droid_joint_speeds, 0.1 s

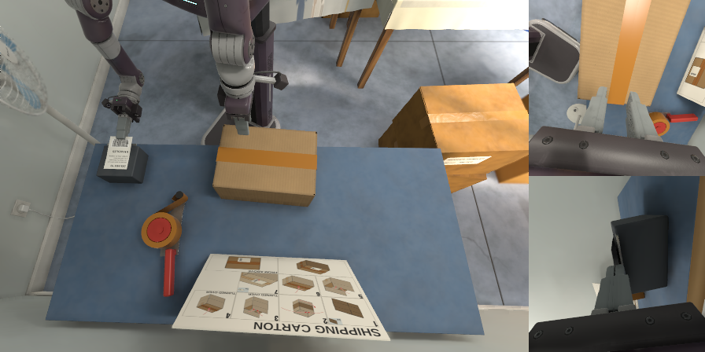R joints 0 89 66 25 -30 -85 -90, 482 -79 85, 86 49 -10, -8 -5 -100, 0. L joints 28 25 23 126 -10 1 -82, 322 329 275, 9 5 -100, 90 43 10, 30. Torso joints 913. Base. Camera 581 558 825, -28 -19 -94, -52 85 -2

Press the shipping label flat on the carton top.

[0.07, -0.81, 0.54, 0.41, -0.07, -0.12, -0.08, 1.00, 0.00, 0.00, 0.00, 0.00, 0.00, 0.00, 0.00, 0.68, 0.000, 0.000, 0.000, 0.00]
